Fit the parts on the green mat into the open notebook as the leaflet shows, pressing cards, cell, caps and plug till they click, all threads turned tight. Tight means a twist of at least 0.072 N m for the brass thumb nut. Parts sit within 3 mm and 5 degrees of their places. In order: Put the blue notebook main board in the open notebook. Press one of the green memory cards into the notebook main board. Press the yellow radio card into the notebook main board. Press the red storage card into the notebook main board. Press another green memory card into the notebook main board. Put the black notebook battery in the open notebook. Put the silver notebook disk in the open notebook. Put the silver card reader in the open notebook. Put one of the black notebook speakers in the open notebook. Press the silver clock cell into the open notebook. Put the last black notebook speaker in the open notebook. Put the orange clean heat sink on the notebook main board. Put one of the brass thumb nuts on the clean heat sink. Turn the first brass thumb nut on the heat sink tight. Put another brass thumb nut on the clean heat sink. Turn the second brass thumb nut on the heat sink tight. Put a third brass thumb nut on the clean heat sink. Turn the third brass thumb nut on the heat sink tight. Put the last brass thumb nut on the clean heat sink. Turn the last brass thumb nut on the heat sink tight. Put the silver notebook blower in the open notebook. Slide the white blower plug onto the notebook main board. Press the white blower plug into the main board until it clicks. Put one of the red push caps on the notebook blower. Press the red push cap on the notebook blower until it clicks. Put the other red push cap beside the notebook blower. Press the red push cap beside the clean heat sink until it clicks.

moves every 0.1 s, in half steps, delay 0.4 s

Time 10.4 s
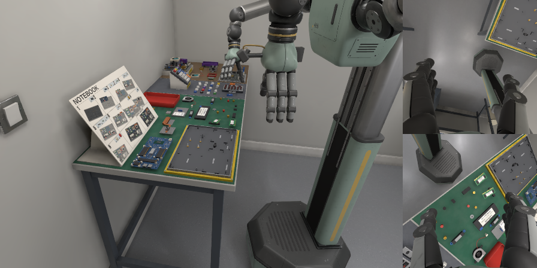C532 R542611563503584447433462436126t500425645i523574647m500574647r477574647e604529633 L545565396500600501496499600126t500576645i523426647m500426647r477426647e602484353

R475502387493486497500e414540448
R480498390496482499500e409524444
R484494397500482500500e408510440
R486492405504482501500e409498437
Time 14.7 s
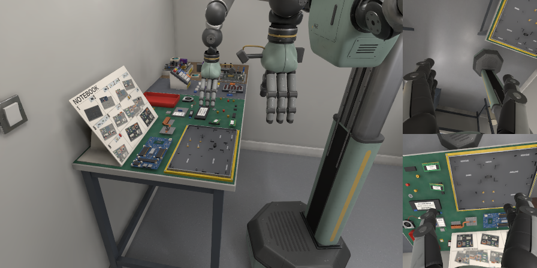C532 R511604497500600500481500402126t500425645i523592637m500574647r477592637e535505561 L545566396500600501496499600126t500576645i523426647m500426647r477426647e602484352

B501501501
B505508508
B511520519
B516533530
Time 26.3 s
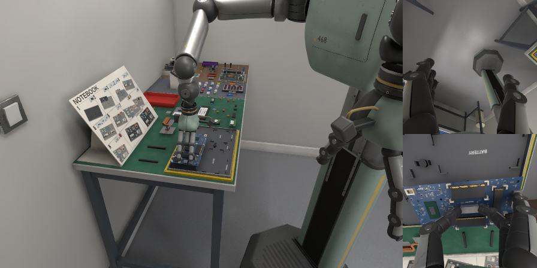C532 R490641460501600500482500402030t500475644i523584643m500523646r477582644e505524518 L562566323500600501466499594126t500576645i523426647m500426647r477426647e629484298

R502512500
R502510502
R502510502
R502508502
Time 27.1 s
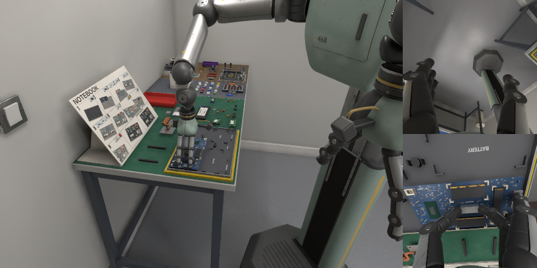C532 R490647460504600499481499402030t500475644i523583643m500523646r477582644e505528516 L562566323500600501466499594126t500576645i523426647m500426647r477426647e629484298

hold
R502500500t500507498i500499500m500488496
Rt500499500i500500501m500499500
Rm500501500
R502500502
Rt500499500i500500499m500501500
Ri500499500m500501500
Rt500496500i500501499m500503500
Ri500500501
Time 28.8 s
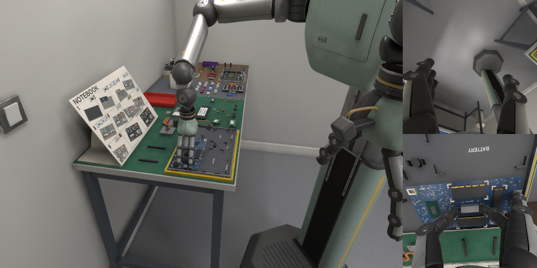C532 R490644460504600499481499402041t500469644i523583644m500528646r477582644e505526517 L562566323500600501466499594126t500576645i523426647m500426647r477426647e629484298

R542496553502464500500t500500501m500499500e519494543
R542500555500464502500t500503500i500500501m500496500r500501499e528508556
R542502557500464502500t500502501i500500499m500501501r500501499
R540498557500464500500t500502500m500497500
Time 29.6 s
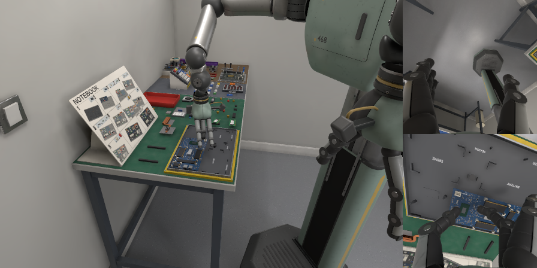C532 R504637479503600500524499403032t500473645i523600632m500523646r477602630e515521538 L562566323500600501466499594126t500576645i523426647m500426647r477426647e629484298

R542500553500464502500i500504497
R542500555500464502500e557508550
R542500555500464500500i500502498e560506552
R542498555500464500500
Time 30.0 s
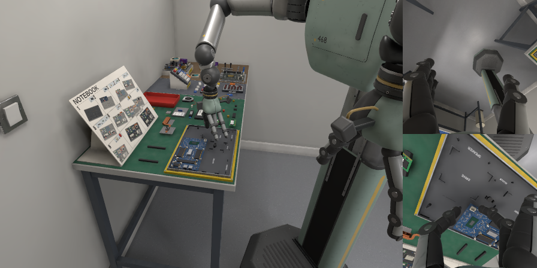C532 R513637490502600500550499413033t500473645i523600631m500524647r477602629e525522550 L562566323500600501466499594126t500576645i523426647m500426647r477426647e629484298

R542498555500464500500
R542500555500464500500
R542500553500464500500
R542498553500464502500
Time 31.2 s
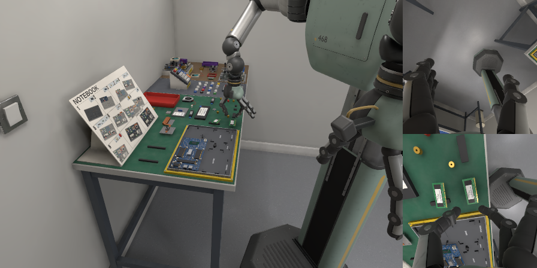C532 R539638525500600500597500477033t500473645i523603629m500524647r477602629e569519575 L562566323500600501466499594126t500576645i523426647m500426647r477426647e629484298

Re494498500
R504498500
hold
hold
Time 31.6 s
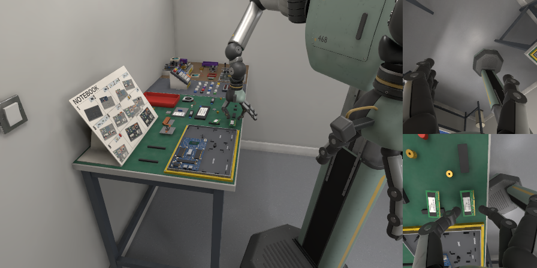C532 R541644528500600500598500481033t500473645i523603629m500524647r477602629e567518575 L561566323500600501466499594126t500576645i523426647m500426647r477426647e629484298

hold
hold
hold
hold
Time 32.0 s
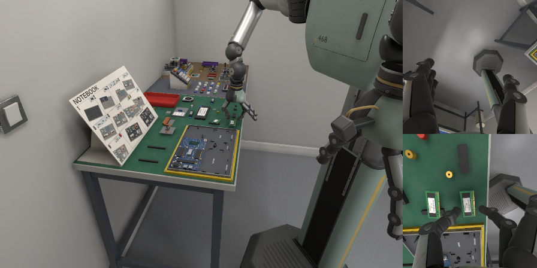C532 R541644528500600500598500481033t500473645i523603629m500524647r477602629e567518575 L562566323500600501466499594126t500576645i523426647m500426647r477426647e629484298

hold
hold
R502498498
hold
R500500498
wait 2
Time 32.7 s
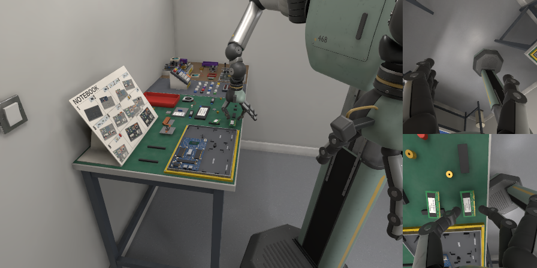C532 R541644528500600500598500481033t500473645i523603629m500524647r477602629e566518575 L562566323500600501466499594126t500576645i523426647m500426647r477426647e629484298

hold
hold
hold
hold
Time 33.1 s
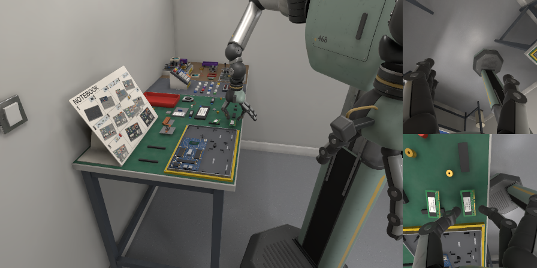C532 R541644528500600500598500481033t500473645i523603629m500524647r477602629e566518575 L562566323500600501466499594126t500576645i523426647m500426647r477426647e629484298

R502510500
R502520500
R502518500
R502512500
R502506500
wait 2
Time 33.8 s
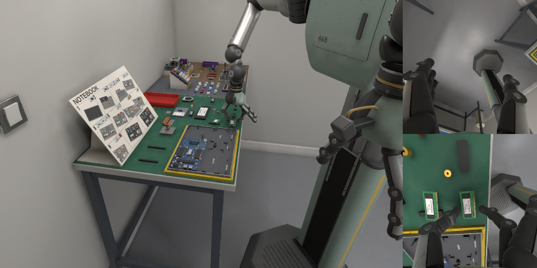C532 R541648527500600500598500481033t500473645i523603629m500524647r477602629e563519574 L562566323500600501466499594126t500576645i523426647m500426647r477426647e629484298

Rt500501500m500498500
Rt500505500m500495500
hold
Rm500495500
Rt500505500m500494500
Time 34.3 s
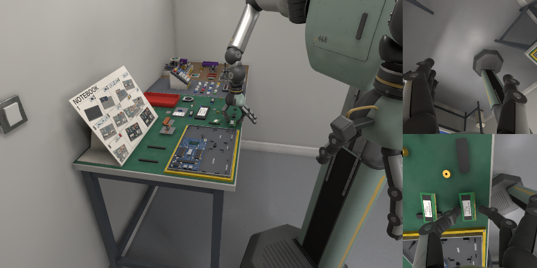C532 R541648527500600500598500481033t500473645i523603629m500524647r477602629e563520574 L562566323500600501466499594126t500576645i523426647m500426647r477426647e629484298

hold
Rt500505500m500498500
Rt500502499i500499501m500495498
Rt500504498i500496504m500491496r500496503
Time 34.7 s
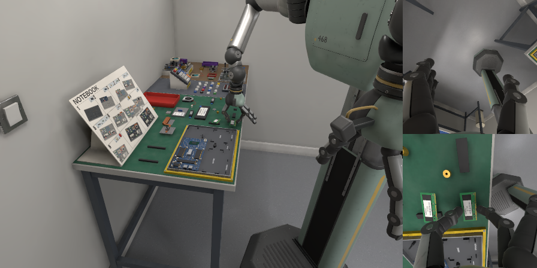C532 R541648527500600500598500481023t500478645i523603629m500519647r477602629e563520574 L562566323500600501466499594126t500576645i523426647m500426647r477426647e629484298

Ri500494505r500494505
Rt500505498i500494505m500491497r500494505
Ri500494505m500493498r500494505
Rt500505499i500494505m500492498r500494505
Rt500506499i500494505m500491497r500493505
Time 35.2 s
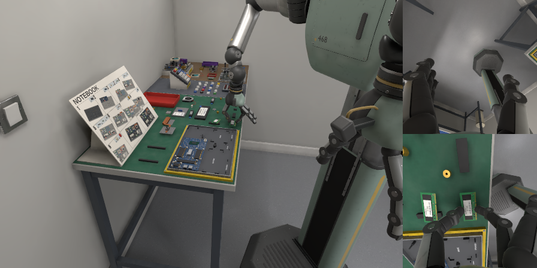C532 R541648527500600500598500481014t500481644i523601631m500514645r477600631e563520574 L562566323500600501466499594126t500576645i523426647m500426647r477426647e629484298

Rt500506498r500493504
R502498500i500497502r500495503
R502490500i500498502r500494503
R502478500i500498501r500493504
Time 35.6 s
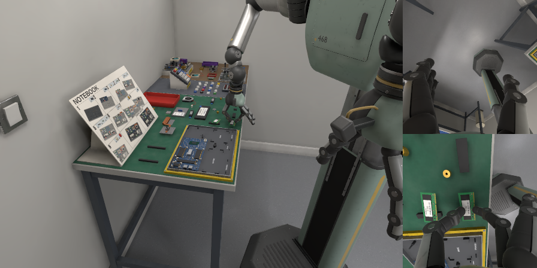C532 R541648527500600500598500481012t500482644i523594636m500512645r477594637e563520574 L562566323500600501466499594126t500576645i523426647m500426647r477426647e629484298

R504464500
R504452500r500494503
R504450500
R502456500
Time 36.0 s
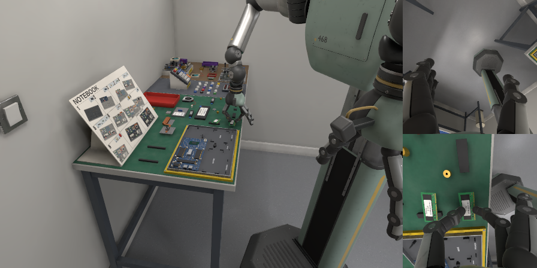C532 R541647527500600500598500481012t500482644i523590639m500512645r477586641e565519574 L561566323500600501466499594126t500576645i523426647m500426647r477426647e629484298

R502474500r500498501
hold
R500498500
hold
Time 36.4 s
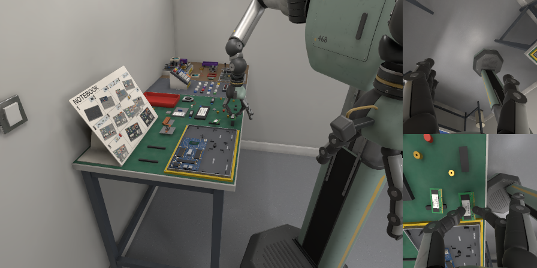C532 R541637528500600500598500481012t500482644i523584643m500512645r477580644e572515576 L562566323500600501466499594126t500576645i523426647m500426647r477426647e629484298

hold
B502493500
B506482500
B510469500
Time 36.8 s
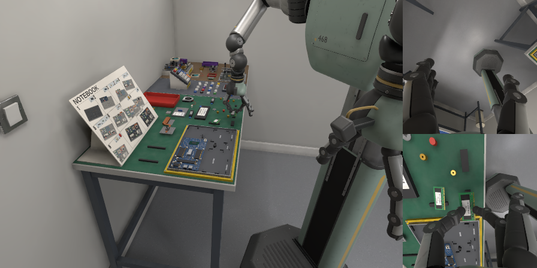C532 R541635528500600500598500481012t500482644i523584643m500512645r477578645e573515576 L562566323500600501466499594126t500576645i523426647m500426647r477426647e629484298

B513457500
B515448500
B517444500
B518441499
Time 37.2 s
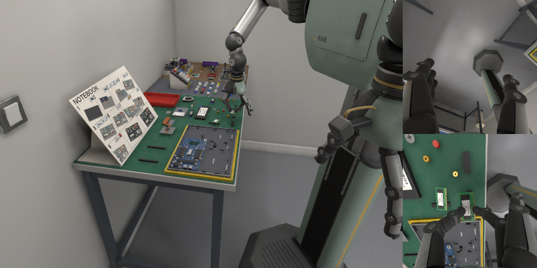C532 R539634530500600500598500481012t500482644i523584643m500512645r477578645e568515582 L560566325499600502466498594126t500576645i523426647m500426647r477426647e624484304

B517444500
B515448500
R506496494 B514454500
B511465500
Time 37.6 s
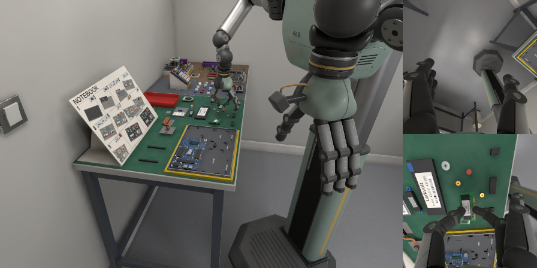C532 R523635552500600500598499481012t500482644i523584643m500512645r477578645e553515603 L544565347500600501466499594126t500576645i523426647m500426647r477426647e609484325

B507476500
B503488499
hold
hold
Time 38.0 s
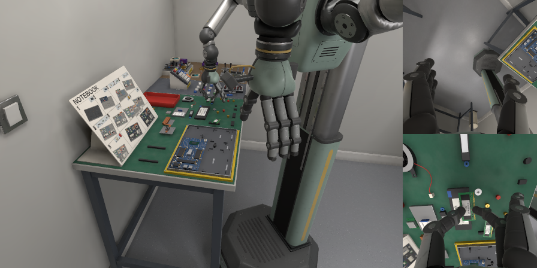C532 R509635571501600500598499481012t500482644i523584643m500512645r477578645e541515620 L530565366500600501466499594126t500576645i523426647m500426647r477426647e597484342

hold
hold
hold
hold
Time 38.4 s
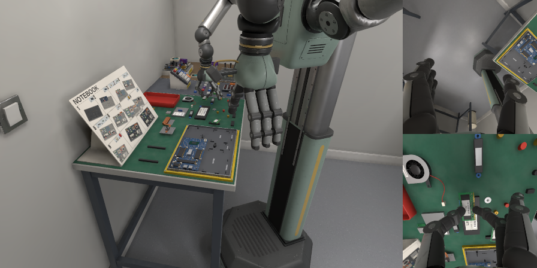C532 R507635574500600500598500481012t500482644i523584643m500512645r477578645e539515622 L527566369500600501466499594126t500576645i523426647m500426647r477426647e595484344

hold
hold
hold
R498498474
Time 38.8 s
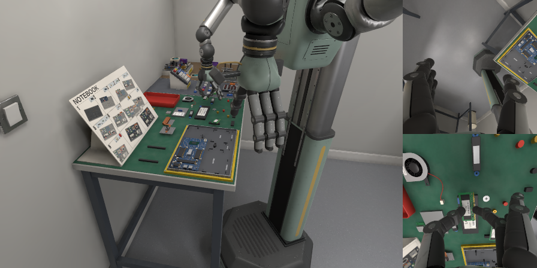C532 R507635574500600500598500481012t500482644i523584643m500512645r477578645e539515622 L527566369500600501466499594126t500576645i523426647m500426647r477426647e594484345

R490500447
R481500425
R478500408
R477498398
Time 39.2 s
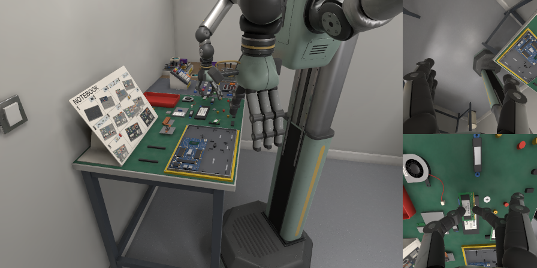C532 R507635573500600500598500481012t500482644i523584643m500512645r477578645e537516622 L527566369500600501466499594126t500576645i523426647m500426647r477426647e595484345

R479498398
R481498400
R481498398e390528416
R481498402
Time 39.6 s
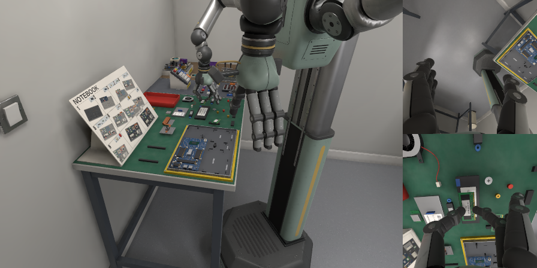C532 R503635556501600500598499481012t500482644i523584643m500512645r477578645e515523615 L527566369500600501466499594126t500576645i523426647m500426647r477426647e594484345

R479498400
R479498400
R479498400
R481498400
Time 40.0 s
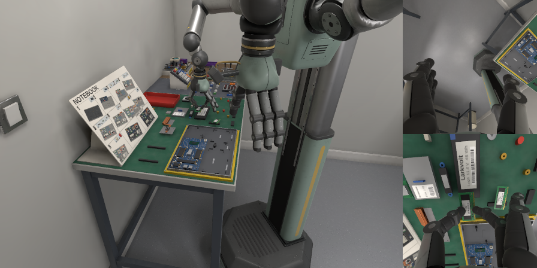C532 R498635533500600500598500481012t500482644i523584643m500512645r477578645e492530596 L527566369500600501466499594126t500576645i523426647m500426647r477426647e595484345

R481498400e451508396
R479498400e457500393
R479500400e464488389
R479500400e473490394
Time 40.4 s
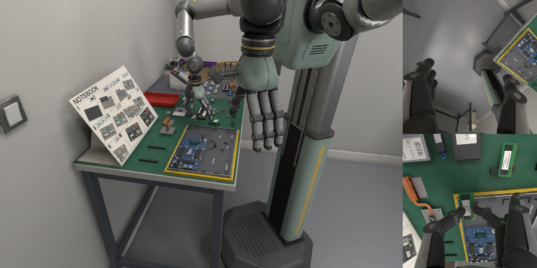C532 R493635511501600500598499481012t500482644i523584643m500512645r477578645e477535574 L527566369500600501466499594126t500576645i523426647m500426647r477426647e595484345

R479498402e483496401
R481498404
R480498408
R485510425
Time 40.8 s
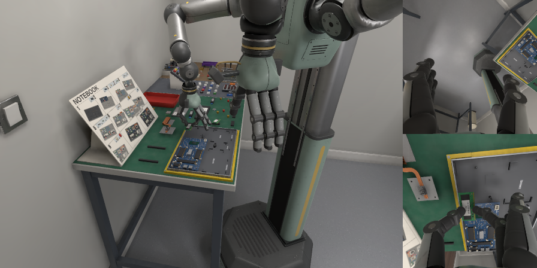C532 R488635489501600501598500481012t500482644i523584643m500512645r477578645e469533550 L527566369500600501466499594126t500576645i523426647m500426647r477426647e595484345

R490522445
R494532468
R497536488
R500524500
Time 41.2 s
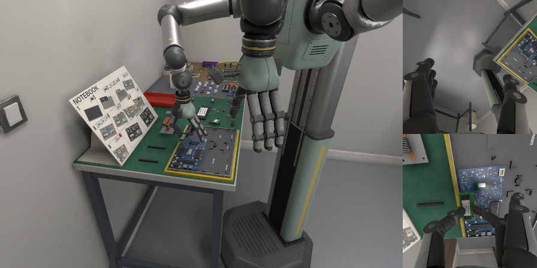C532 R483635468501600501598500481012t500482644i523584643m500512645r477578645e469535531 L527566369500600501466499594126t500576645i523426647m500426647r477426647e595484345

hold
hold
hold
hold
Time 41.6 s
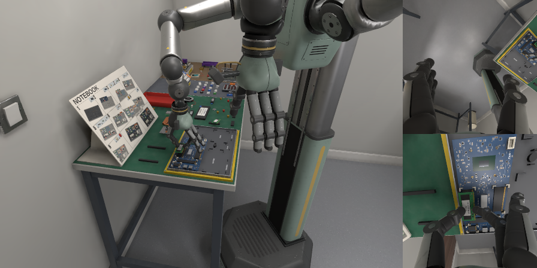C532 R482643461501600501598499481012t500482644i523584643m500512645r477578645e470539526 L527566369500600501466499594126t500576645i523426647m500426647r477426647e595484345

hold
R500498504
R500498506
hold
hold
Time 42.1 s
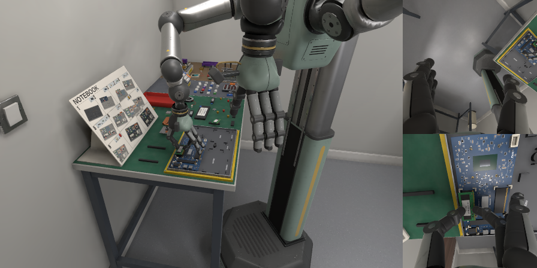C532 R482643461500600500598500481012t500482644i523584643m500512645r477578645e470539526 L527566369500600501466499594126t500576645i523426647m500426647r477426647e595484345

hold
hold
hold
hold
R506504502
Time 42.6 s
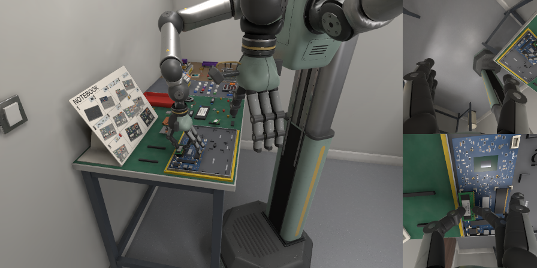C532 R482643462500600500598500481012t500482644i523584643m500512645r477578645e470539527 L527566369500600501466499594126t500576645i523426647m500426647r477426647e595484345

R508508503
R506510502
R504508502
R502506502
R500506502
hold
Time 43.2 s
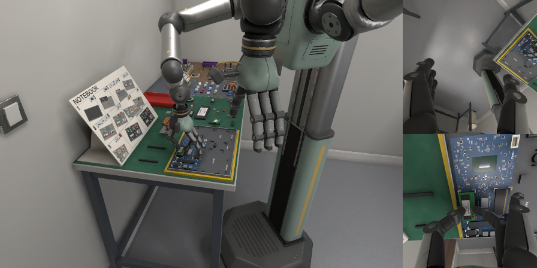C532 R483644462500600500598500481012t500482644i523584643m500512645r477578645e470540526 L527566369500600501466499594126t500576645i523426647m500426647r477426647e595484345

hold
R502502502
hold
hold
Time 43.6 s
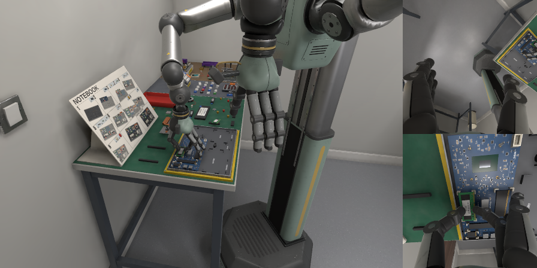C532 R483645461500600500598500481012t500482644i523584643m500512646r477578645e470540526 L527566369500600501466499594126t500576645i523426647m500426647r477426647e595484345

R502510502
R502518502
R502524504
R502530504500500500500
hold
R502526504
R502514504
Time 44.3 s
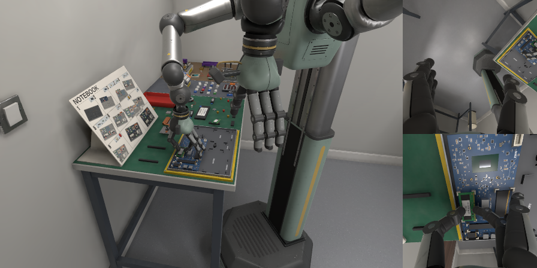C532 R483646461500600500598500481013t500482643i523584643m500513645r477578645e471541526 L528566369500600501466499594126t500576645i523426647m500426647r477426647e595484345

R502502504
R502498504
hold
hold
